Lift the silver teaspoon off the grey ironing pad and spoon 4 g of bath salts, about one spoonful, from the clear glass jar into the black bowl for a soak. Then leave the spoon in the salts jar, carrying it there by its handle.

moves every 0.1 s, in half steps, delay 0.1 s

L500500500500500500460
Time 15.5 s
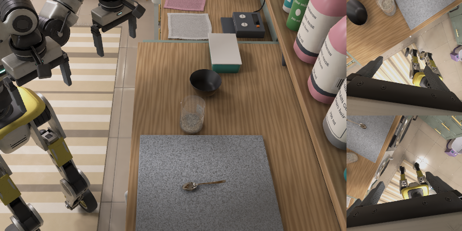C550 R434657392500600500431500428110e370616361 L467670457500600500431500428110e451630525

L502502500498496500460
L506506500494492502460
L516516499486482503462
L526524497476470505500
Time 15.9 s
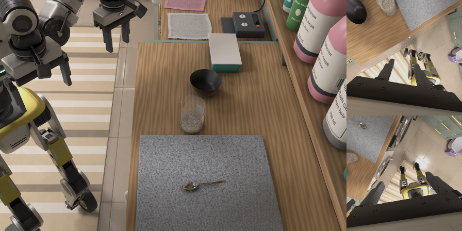C550 R434656392500600500431500428110e370616361 L468671456499600497434497425038e451631526

L534530494468458509500
L542534492465448514500e510582538
L545538486463442518500e496568534
L547538478465438524500e485540527
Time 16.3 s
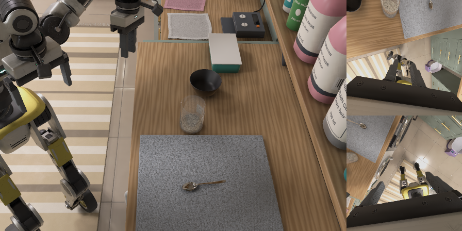C550 R434657392500600500431500428110e370616361 L476678455496596472464472411032e454647533

L547538472467438530500e481512517
L547536468472436533500e488502509
L544534462474436537500e502504500
L544532454478438541500e518506491
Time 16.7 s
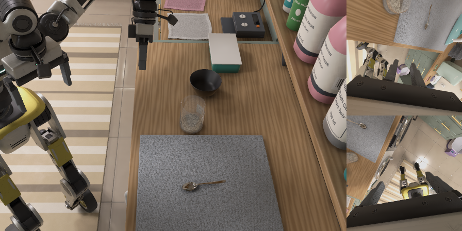C550 R434656392500600500431500428110e370616361 L486686448495585448516449416032e452652537

L542532448484438543500
L539532442488438543500
L537530438490438543500
L535528438494438540500
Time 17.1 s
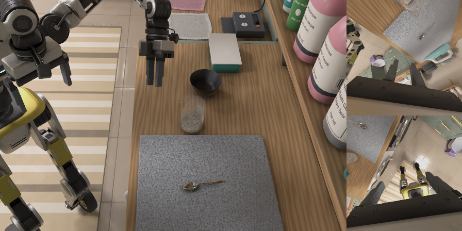C550 R434656392500600500431500428110e370616361 L495693437496577436567454442032e458654534

L529526443498446536500e555574467
L524520457499458526500e552618464
L521514469501466518500e544634454
L519512471501468516500e532604452
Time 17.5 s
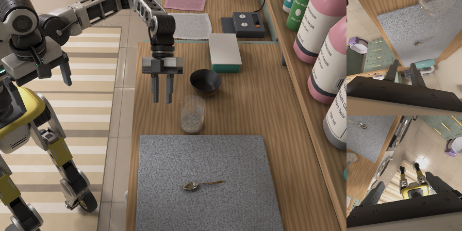C550 R434657392500600500431500428110e370616361 L501698426502575434592473472032e469671527

L517512469501470516500e524560457
L520520461503460520500e526550447
L530528447503442526500
L535534436505430530500
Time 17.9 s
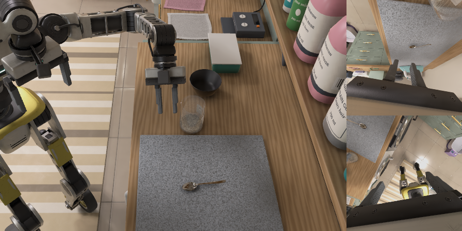C550 R434656392500600500431500428110e370616361 L506702418509577437599487499032e476689516

L537536436505426528500e532528408
L537538440507426524500
L540540446507426522500
L540544448509424520500
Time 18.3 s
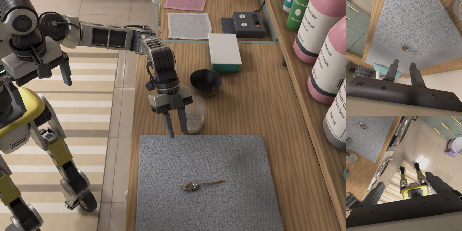C550 R434656392500600500431500428110e370616361 L514710404525583450586505551032e482696496

L540546452509422516500
L540546458509422512500
L540550462511422512500
L540552466510424510500
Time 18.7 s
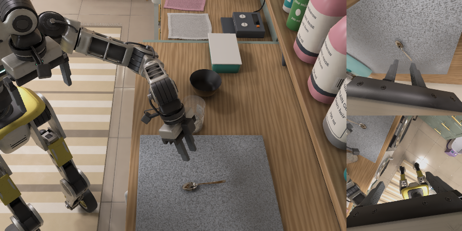C550 R434656392500600500431500428110e370616361 L522720394537589474543508590032e484699474

L539552470510426508500e490478408
L533546478508436506500e492466422
L529536485506448504500e491464432
L522528491504464504500e490474450
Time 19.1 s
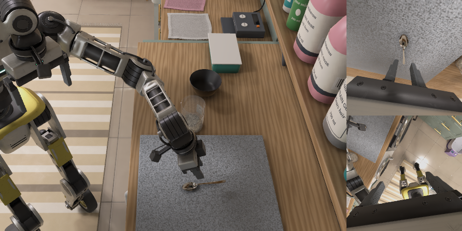C550 R434657392500600500431500428110e370616361 L530730388538592501493502600032e482695454

L514518495502478502500e493482468
L506510498502488500500e495488484
hold
hold
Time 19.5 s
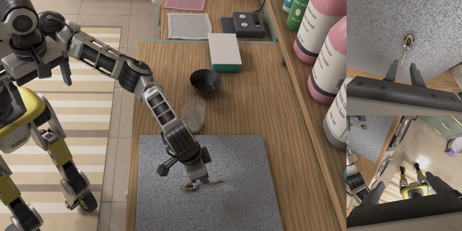C550 R434656392500600500431500428110e370616361 L533733386537593509478500598032e480691446

L502502500
L506512502
L512524503500498500500
L516542505
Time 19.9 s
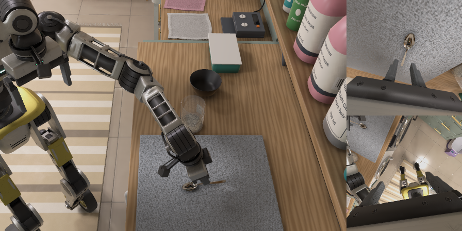C550 R434657392500600500431500428110e370616361 L533735387537593509478500598032e480691446

L518552505500498500500
L514548503
L506534502
L502516500
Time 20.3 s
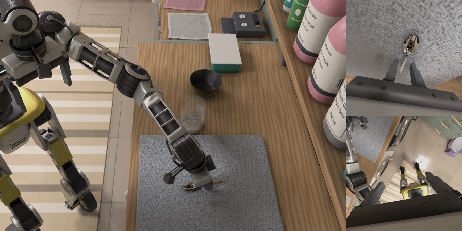C550 R434657392500600500431500428110e370616361 L537745388536593509476500597032e479693444

L500504500
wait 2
L500502500
L500506500
L500510500
L500516500
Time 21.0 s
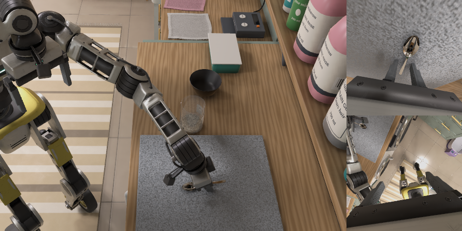C550 R434656392500600500431500428110e370616361 L537746388537593509476500597032e478694444

L500502500
hold
hold
hold
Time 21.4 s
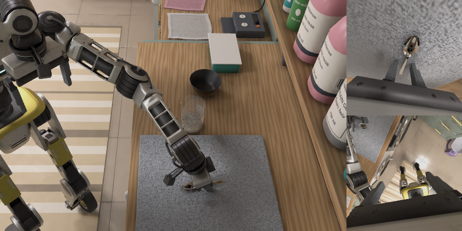C550 R434657392500600500431500428110e370616361 L537746387536593509476500597032e478694443

hold
hold
L500502500500500500468
hold
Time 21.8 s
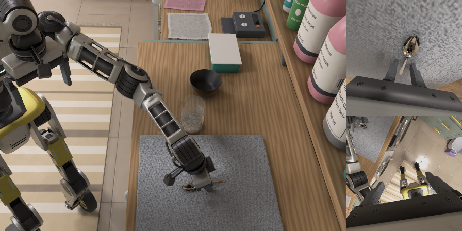C550 R434656392500600500431500428110e370616361 L537746387537593509476500597027e478694444

hold
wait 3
L500488502
L500474502500502500500
L492462500500518500500
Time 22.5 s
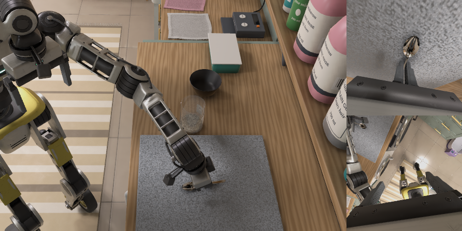C550 R434657392500600500431500428110e370616361 L537745388536593509476500597006e478694444

L484460503500538500500
L476470507500556500500
L470484507500566502500
L466494508500570502500
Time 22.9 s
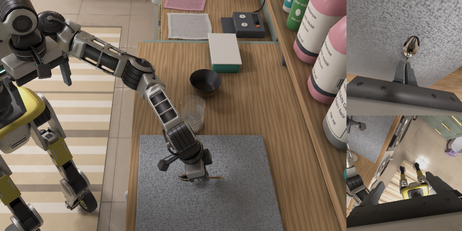C550 R434656392500600500431500428110e370616361 L534737388538592499502500600006e483694454

L464496508500572500500
L464496508500572500500
L464496508500572502500
L464498508500574502500
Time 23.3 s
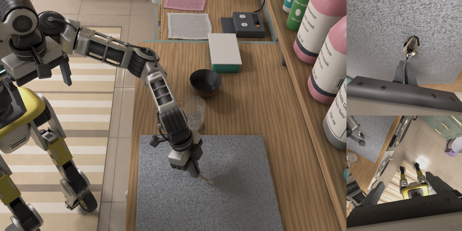C550 R434656392500600500431500428110e370616361 L526736390532593480553499585006e485695469

L462500510500574500500
L463500512500572500500
L463502512500572500500
L463504512500572500500
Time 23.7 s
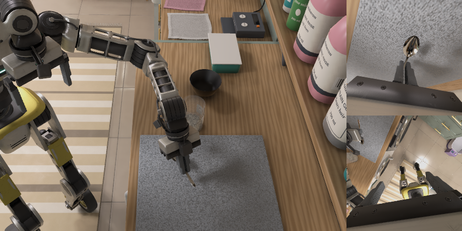C550 R434656392500600500431500428110e370616361 L518736392517593466590500544006e486695478

L461504512500572500500
L461506514500572502500
L461510516500574502500
L463512516500572500500
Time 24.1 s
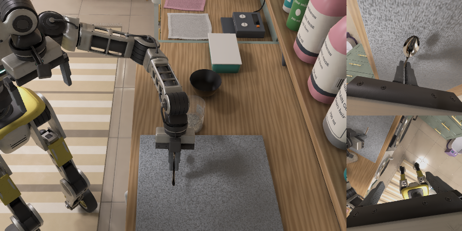C550 R434656392500600500431500428110e370616361 L509737395497593463600500492006e485695482

L467514516500564500500
L476524511500546500500
L486534505500526500500
L494534502
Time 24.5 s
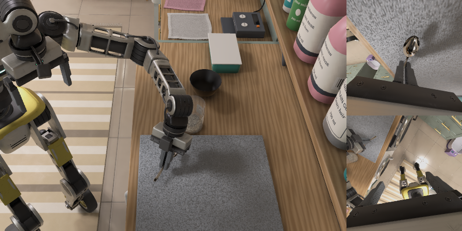C550 R434656392500600500431500428110e370616361 L502740398480592468586500448006e485696482

L498526500500502498500
hold
L500502500
hold
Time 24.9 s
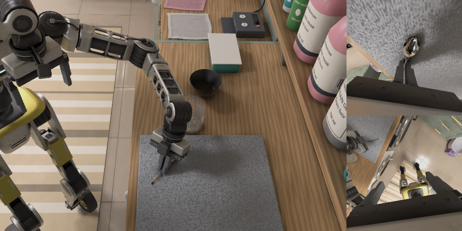C550 R434656392500600500431500428110e370616361 L501746398479593469583500444006e485698482

hold
L500500500500500500524
hold
hold
hold
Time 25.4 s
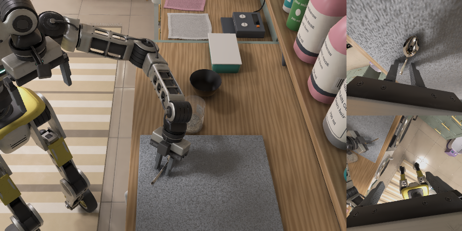C550 R434657392500600500431500428110e370616361 L501746398479593469583500444030e485698482

L500500500504500498500
L500498500510500496500
L500496500519500487500
L500496500533500478500
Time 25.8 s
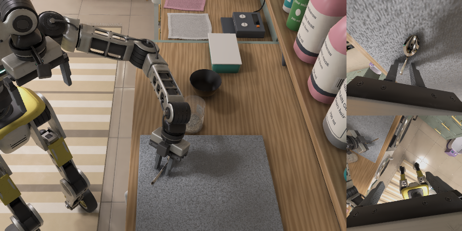C550 R434657392500600500431500428110e370616361 L502745398482595473583500444030e485697481

L500496500543500472500
L502496502547500468500
L504496504548500466500
L504498504550500466500
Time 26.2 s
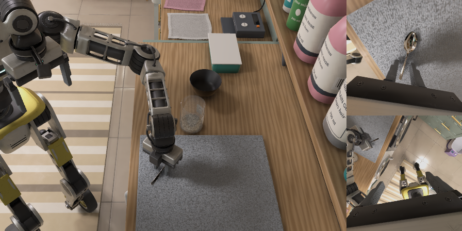C550 R434657392500600500431500428110e370616361 L502745399503600505583500444030e486694469

L502498504551500468500
L500498504549500468500e482468417
L502498504547500468500e478460419
L504500504543500470500e470470423
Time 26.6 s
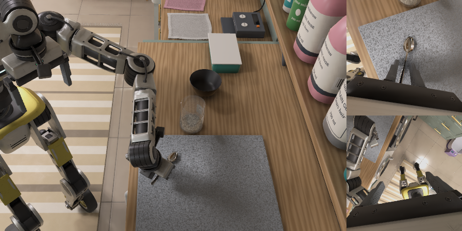C550 R434656392500600500431500428110e370616361 L502744399527587541583500444030e483689451

L502504502533500478500e471482437
L500504502521500487500
L500502502512502493500
hold
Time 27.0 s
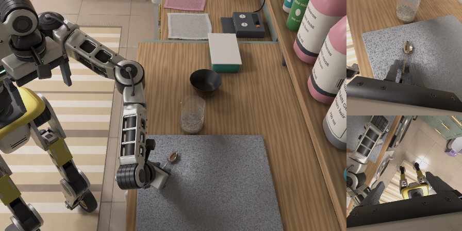C550 R434657392500600500431500428110e370616361 L503745400539571558583500445030e477685437

L500502500500500498500
hold
hold
hold
Le500492498
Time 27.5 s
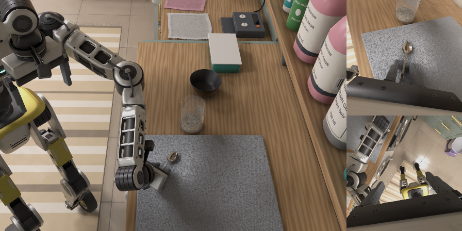C550 R434656392500600500431500428110e370616361 L503745400540571559583500444030e477685437

L500504500
L500508500
L500510500e498494494
L500500500e502500502
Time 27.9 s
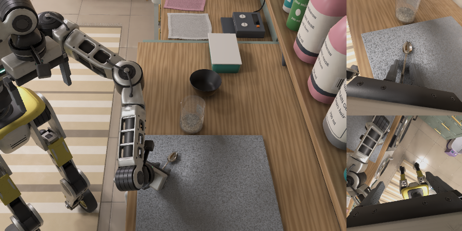C550 R434656392500600500431500428110e370616361 L503745400540570559583499444030e476684436

hold
hold
hold
hold
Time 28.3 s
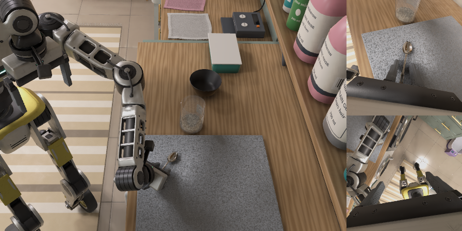C550 R434657392500600500431500428110e370616361 L503745400540571559583500444030e477684436

hold
L500500500500500500470
hold
hold
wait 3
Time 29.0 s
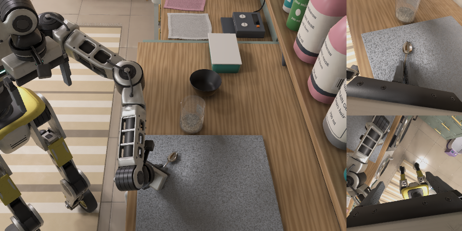C550 R434656392500600500431500428110e370616362 L503745400540571559583500444006e477684436

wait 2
L502488502e502484500
L502470504e506466504
L504446510496500502500e515438513
Re498500500 L507426516494502506500e519416527
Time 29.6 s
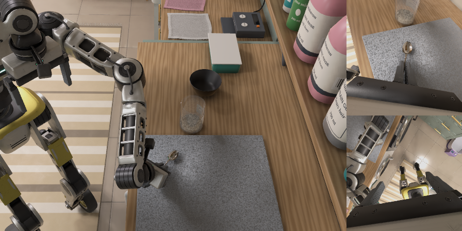C550 R434656392500600500431500428110e370616361 L503742400540571558583500444006e477680437

L511412526487502513500e524406553
L512412537477504519500e532418583
L516420545467506526500e533436613
L520430549461506532500
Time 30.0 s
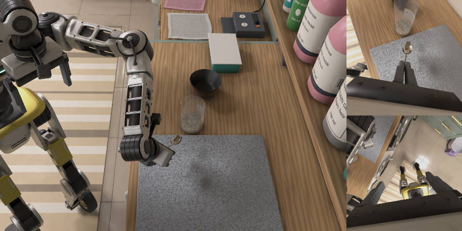C550 R434657392500600500431500428110e370616361 L505724406535580549581500442006e483662448

L520436549460508534500
L520438551460508534500
L521442555460508534500
L525448559460508534500
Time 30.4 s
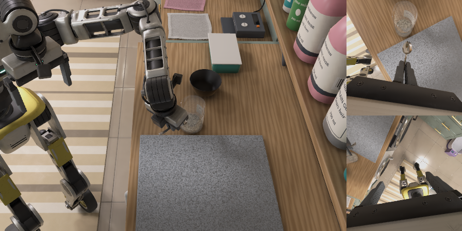C550 R434656392500600500431500428110e370616361 L509710417515597521578502437006e487656476

L531458569461508532500
L536470576463506530500
L533486573469504525500
L527498561479504521500
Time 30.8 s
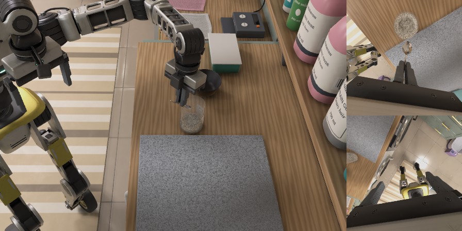C550 R434656392500600500431500428110e370616361 L516700431491599491574500432006e485661498

L520502541489504513500
L513502523494502506500
L505502512
L500500504500500500500
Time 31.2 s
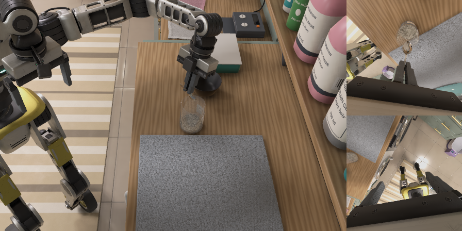C550 R434656392500600500431500428110e370616362 L520700441480596479572500431006e483664504

L500500500
hold
hold
L500510500496500504500
L502524502492500508500
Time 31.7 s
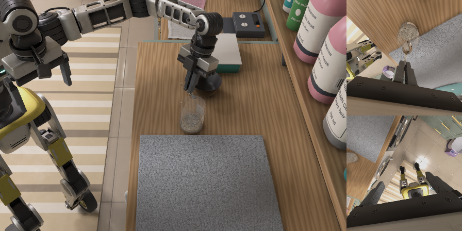C550 R434657392500600500431500428110e370616362 L520700442480596479572500431006e483664504

L504544506485500515500
L506558506479500519500
L506566506477500521500
L506566506479500521500
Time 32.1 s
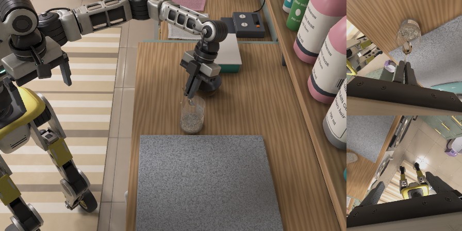C550 R434656392500600500431500428110e370616362 L521709442470590469572500430006e483668506

L506560506481498517500
L506552506485498515500e504516494
L504544506488500511500e506512490
L502538502492502506500e505512488
